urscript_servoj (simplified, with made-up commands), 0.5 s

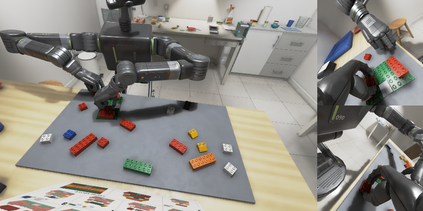R joints 120 65 -101 134 116 -56 -30, 335 -137 32, 0 0 -100, -5 100 0, 29, tips 15 24 125, 24 68 126, 6 68 126, -10 40 66, -21 39 60. L joints 109 27 -89 101 107 -56 -19, 459 -41 40, 0 -1 -100, 0 100 -1, 25, tips 15 -28 124, 24 -68 125, 6 -68 125, -10 -43 57, -21 -42 52. Torso joints 145. Base. Camera 965 172 525, -74 3 -68, -1 100 5
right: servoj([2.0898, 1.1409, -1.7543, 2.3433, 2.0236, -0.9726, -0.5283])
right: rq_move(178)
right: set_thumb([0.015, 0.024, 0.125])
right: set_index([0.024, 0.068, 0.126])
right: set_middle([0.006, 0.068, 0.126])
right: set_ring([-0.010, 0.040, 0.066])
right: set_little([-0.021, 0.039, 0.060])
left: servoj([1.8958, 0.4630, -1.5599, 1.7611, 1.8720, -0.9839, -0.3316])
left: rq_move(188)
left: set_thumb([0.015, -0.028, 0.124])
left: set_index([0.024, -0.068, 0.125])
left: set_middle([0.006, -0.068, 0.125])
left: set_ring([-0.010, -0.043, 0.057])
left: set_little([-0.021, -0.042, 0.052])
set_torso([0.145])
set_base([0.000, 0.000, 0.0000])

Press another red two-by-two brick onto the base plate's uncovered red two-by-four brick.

right: servoj([2.1354, 1.1339, -1.6950, 2.3175, 2.1026, -1.0350, -0.5175])
right: rq_move(225)
right: set_thumb([0.016, 0.045, 0.118])
right: set_index([0.023, 0.056, 0.122])
right: set_middle([0.006, 0.056, 0.121])
right: set_ring([-0.010, 0.040, 0.061])
right: set_little([-0.021, 0.039, 0.055])
left: servoj([1.8673, 0.4616, -1.5735, 1.7593, 1.8479, -0.9671, -0.3389])
left: rq_move(228)
left: set_thumb([0.020, -0.069, 0.105])
left: set_index([0.021, -0.047, 0.118])
left: set_middle([0.005, -0.046, 0.116])
left: set_ring([-0.011, -0.044, 0.056])
left: set_little([-0.021, -0.041, 0.051])
set_base([0.000, 0.000, 0.0001])
